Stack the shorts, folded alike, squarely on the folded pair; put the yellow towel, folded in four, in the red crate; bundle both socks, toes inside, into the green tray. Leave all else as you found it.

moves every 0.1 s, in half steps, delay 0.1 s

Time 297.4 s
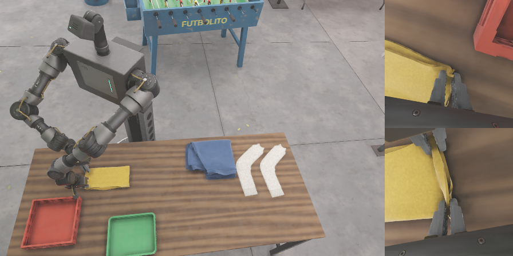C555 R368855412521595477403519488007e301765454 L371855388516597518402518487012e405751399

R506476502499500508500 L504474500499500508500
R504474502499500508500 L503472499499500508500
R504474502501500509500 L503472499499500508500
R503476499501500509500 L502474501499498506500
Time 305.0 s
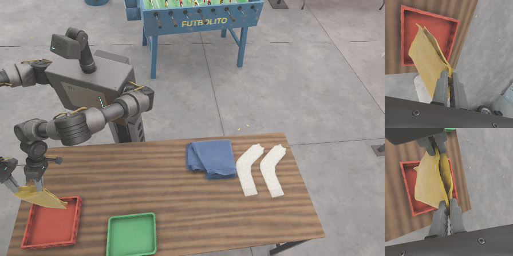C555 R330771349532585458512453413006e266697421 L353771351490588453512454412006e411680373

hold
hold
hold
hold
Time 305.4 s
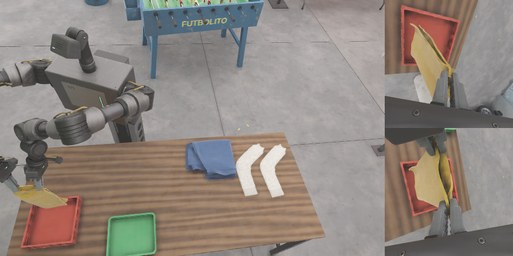C555 R330770349532585458512453413006e266697421 L353770352490587452512454412006e411680373

hold
hold
hold
hold
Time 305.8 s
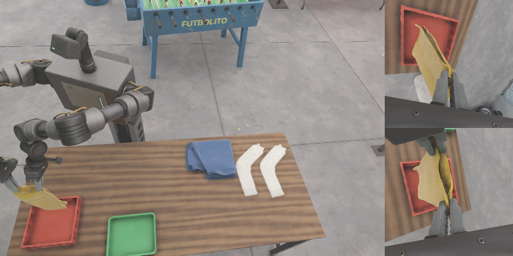C555 R330770349532585458512453413006e266697421 L353771352490588453512454412006e411680373

hold
hold
hold
hold
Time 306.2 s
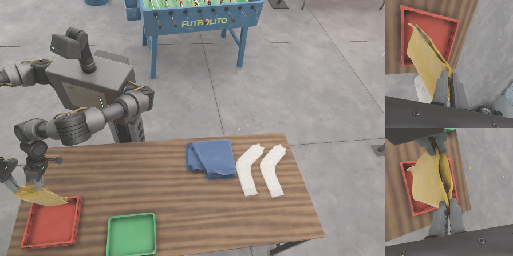C555 R330770349532585458512453413006e266697421 L353771352490588453512454412006e411680373

hold
hold
hold
hold
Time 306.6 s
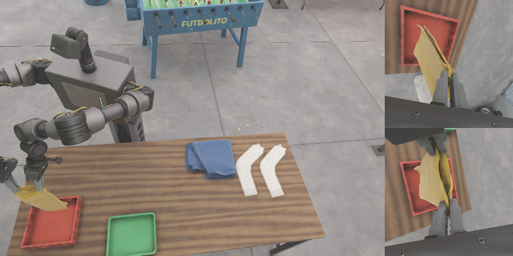C555 R330770349532585458512453413006e266697421 L353770352490587453512454412006e411680373

hold
hold
hold
hold
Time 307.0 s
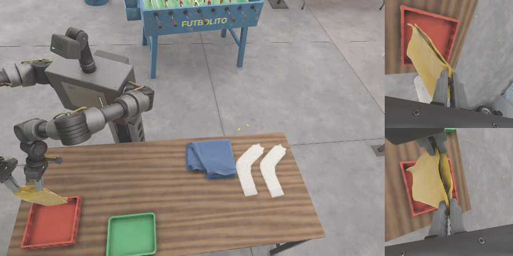C555 R330770349532585458512453413006e266697421 L353771352490588453512454412006e411680373

hold
hold
hold
hold
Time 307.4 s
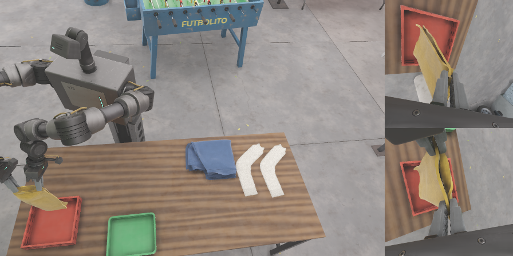C555 R330770349532585458512453413006e266697421 L353771352490587453512454412006e411680373

hold
hold
hold
R500504500 L500504500
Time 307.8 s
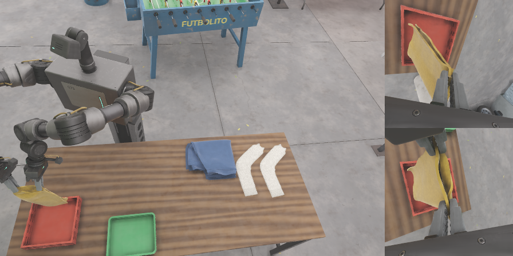C555 R330770349532585458512453413006e266697421 L353771352490587453512454412006e411680373

R502510501502502501500 L499510502
R501518503 L498518504
R500522504 L500522504
R502526505503500499500 L502526505502500501500
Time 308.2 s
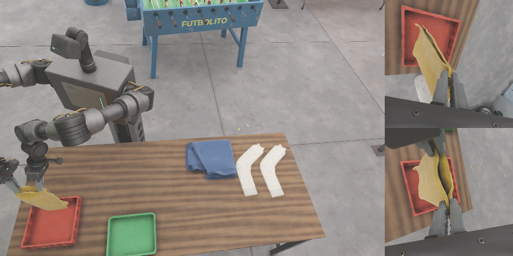C555 R330773349531586459511454412006e266698420 L353773352490588453512454412006e411682373

R501528507 L501528507
R501530507502500501500 L501530507502500501500
R501528507502500501500 L501528507503500499500
R503528508 L501526507504500500500
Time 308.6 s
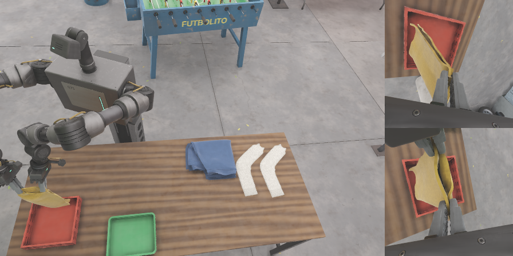C555 R330779350531586460511455411006e265701419 L353779353490588454512455411006e410686372

R500526511502500501500 L500524511
R498524514502500501500 L500524515
R499522517 L498524519502500501500
R498522519502500501500 L498522519
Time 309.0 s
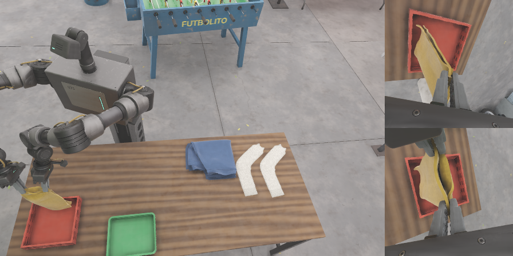C555 R330785353531587461511456411006e265705419 L353785356490589456512457411006e408690371

R497522518 L499522517502500501500
R500522511504500500500 L501522509
R500520500e505504493 L500520500502500501500e496510498
R503518488 L503518488504500502500e502510494
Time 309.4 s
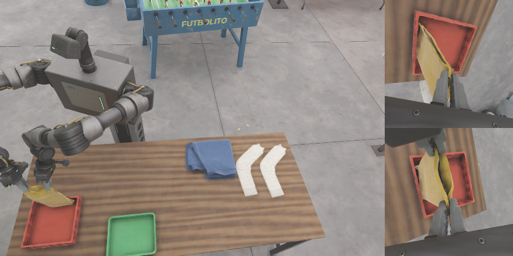C555 R330789356531588463511458410006e264708419 L353789359490589456512458410006e407693371

R504516480502498501500 L504518480
R504516476 L504516476
R504514476 L504514476
R504514476 L504512476
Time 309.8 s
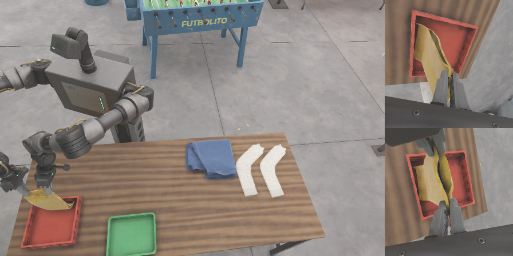C555 R330793351531588464512459410006e266709416 L353793354489590458512459409006e408696369

R502514475 L504514476
R503514477502502501500 L503516477503500499500
R505516478 L503516477
R503518477 L503516477502500501500
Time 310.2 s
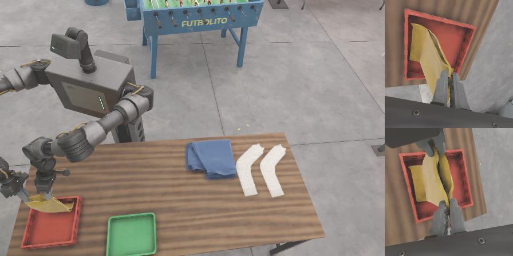C555 R331796346530589465512460409006e270711413 L354796349490591459512460409006e410699367

R502518479 L504516480
R502512486502500501500 L502512486
R501506492 L501506492
L502504496e504510495
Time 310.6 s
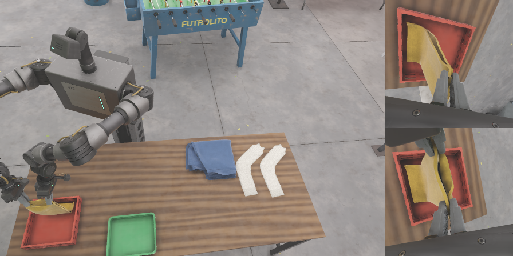C555 R332799342530589466512461409006e273714410 L354799345489591459512461409006e411702366

hold
R500500500
hold
hold
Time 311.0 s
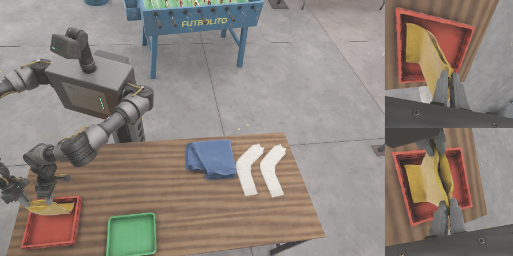C555 R332800342530589466512461409006e273714409 L355800345489591459512460409006e412703365

hold
hold
hold
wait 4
R502500496 L500498496
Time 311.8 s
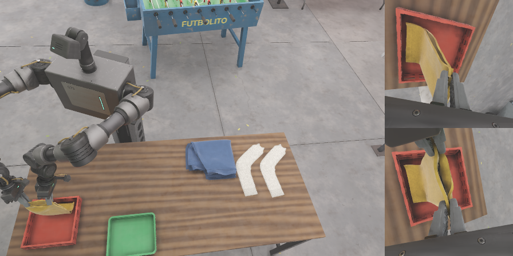C555 R332800342530589466512461409006e273714409 L355800345489591459512460409006e412703365

R503500488 L500500489
R503500477 L503500477
R503502468 L505502467
R503502462 L506502461
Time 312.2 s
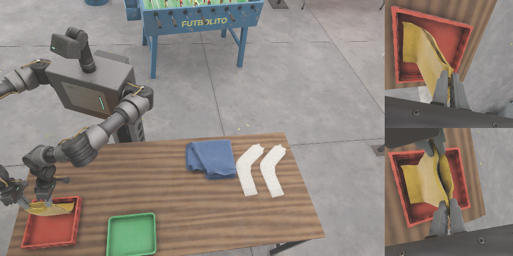C555 R332800339530589466512461409006e275714408 L355800342489591459512460409006e412703365

R504502460 L504502460
R504500460 L504502460
R505502463 L503502462
R505512467 L503512467502500501500
